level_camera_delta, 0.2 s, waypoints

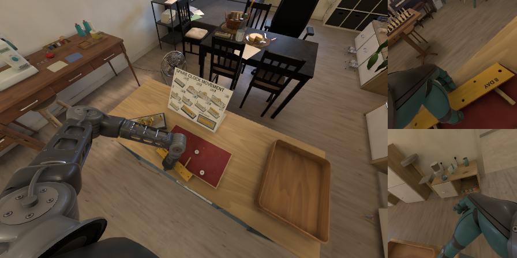R 503 493 -317, 26 57 78, 83 29 -49, 96, tips 15 -12 123, 21 106 124, 4 106 125, -13 107 122. L -125 750 233, 13 96 25, 66 -27 70, 55, tips 15 -12 124, 23 -82 126, 7 -82 125, -10 -40 66. Base. Head 36 59. Camera 786, 0 85 52, 100 0 0

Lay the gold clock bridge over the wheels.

R500500500 L502509503500501500501t500500500i500500500m500500500r500500500 E500500
